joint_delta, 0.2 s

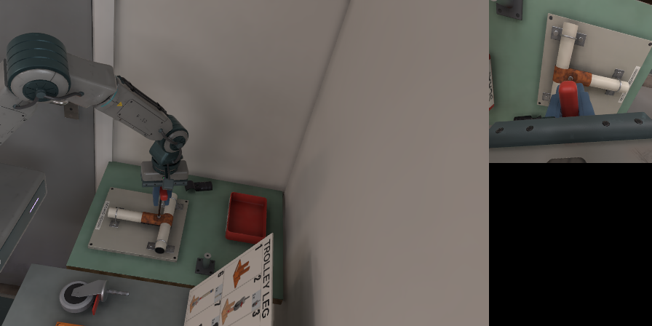R joints 6 31 35 111 -24 45 -67, 492 174 111, -1 0 -100, -94 -35 1, 17. Torso joints 498. Base. Camera 622 -705 1041, 5 76 -65, 98 10 19

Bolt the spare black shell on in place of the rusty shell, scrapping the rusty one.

R456484442506544484759483 T502 B500500500
